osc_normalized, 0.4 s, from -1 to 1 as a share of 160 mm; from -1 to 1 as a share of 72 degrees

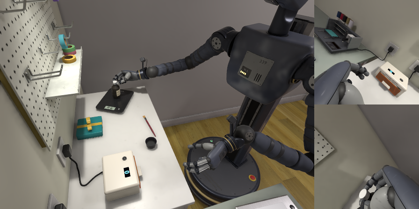R 562 -521 128, 95 17 -28, 18 -98 0, 7, tips 13 31 124, 16 63 125, 6 45 63, -10 43 56, -22 42 51. L 525 86 114, 58 -69 -44, -76 -64 0, 72, tips 15 -3 124, 24 -90 126, 7 -90 125, -10 -40 66, -22 -39 59. Camera 860 344 690, -44 -64 -63, -83 55 3

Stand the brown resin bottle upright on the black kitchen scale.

[0.002, -0.001, -0.050, 0.000, 0.000, 0.000, 1.00, 0.007, 0.002, 0.004, 0.000, 0.000, 0.000, 0.000, 0.000, 0.000, 0.000, 0.000, 0.000, 0.000, 0.000, 0.000, 0.000, 0.000, 0.000, 0.000, 0.000, 0.000, -0.51, 0.000, 0.000, 0.000, 0.000, 0.000, 0.000, 0.000, 0.000, 0.000, 0.000, 0.000, 0.000, 0.000, 0.000, 0.000]
